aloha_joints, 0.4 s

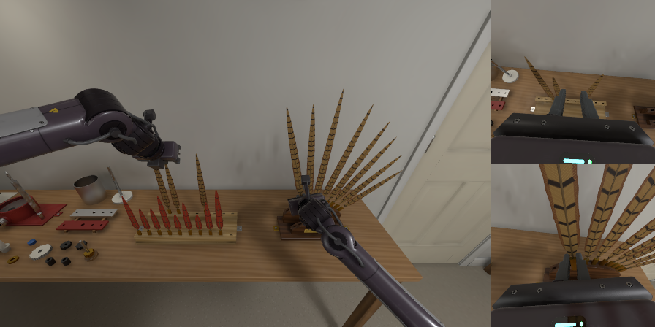R joints 25 35 -34 106 4 -64 -150, 662 -212 181, 86 -14 -49, 0 -96 27, 11. L joints 128 49 -115 98 -60 -9 138, 657 243 347, 71 0 -71, 0 -100 0, 28. Torso joints 697. Base. Head 0 31. Camera 145 0 651, 85 0 -52, 0 -100 0
[2.230, 0.847, -2.008, 1.713, -1.051, -0.156, 2.412, 0.26, 0.444, 0.603, -0.587, 1.852, 0.065, -1.120, -2.623, 0.10, 0.697, 0.000, 0.000, 0.000, -0.001, 0.549]

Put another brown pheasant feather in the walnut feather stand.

[2.213, 0.980, -2.070, 1.610, -0.952, -0.104, 2.188, 0.26, 0.514, 0.608, -0.628, 1.753, 0.015, -1.073, -2.553, 0.06, 0.696, 0.000, 0.000, 0.000, -0.001, 0.549]
